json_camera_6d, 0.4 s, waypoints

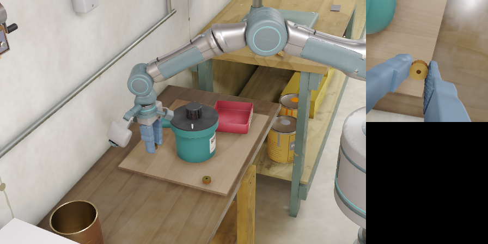R -101 83 1527, 8 83 55, -47 52 -71, 24. Base. Camera 1017, -6 -83 -55
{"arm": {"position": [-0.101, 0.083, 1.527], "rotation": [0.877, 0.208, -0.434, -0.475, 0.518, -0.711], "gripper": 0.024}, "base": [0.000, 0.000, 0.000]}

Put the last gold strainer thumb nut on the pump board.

{"arm": {"position": [-0.095, 0.145, 1.569], "rotation": [0.878, 0.210, -0.430, -0.473, 0.518, -0.713], "gripper": 0.000}, "base": [0.000, 0.000, 0.000]}
